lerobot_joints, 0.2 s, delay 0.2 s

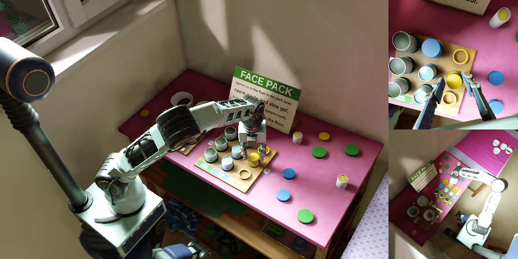R joints 71 42 55 104 -38 51 -31, 468 -239 49, 9 4 -100, 50 -87 1, 51. Torso joints 282. Base. Camera -272 -727 1146, 47 51 -72, 62 -77 -13
{"j1.pos": 71.2, "j2.pos": 41.8, "j3.pos": 54.6, "j4.pos": 104.1, "j5.pos": -38.1, "j6.pos": 51.3, "j7.pos": -30.6, "grip.pos": 37, "t1.pos": 282.4, "forward.pos": 0.0, "left.pos": 0.0, "turn_left.pos": 0.0}

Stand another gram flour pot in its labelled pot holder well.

{"j1.pos": 72.9, "j2.pos": 39.0, "j3.pos": 57.1, "j4.pos": 102.8, "j5.pos": -34.9, "j6.pos": 54.7, "j7.pos": -32.7, "grip.pos": 37, "t1.pos": 282.7, "forward.pos": 0.0, "left.pos": -0.1, "turn_left.pos": 0.0}
